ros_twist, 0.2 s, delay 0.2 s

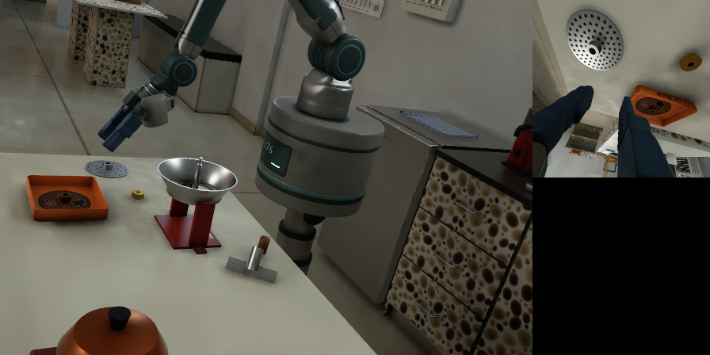R 639 -4 100, 57 -1 -82, 3 100 0, 44. Camera 1035 1236 580, -54 -77 -35, -84 49 22

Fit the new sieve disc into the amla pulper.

twist: {linear: {x: -0.013, y: -0.054, z: -0.079}, angular: {x: 0.02, y: -0.06, z: -0.07}}
gripper: {position: 0.044}
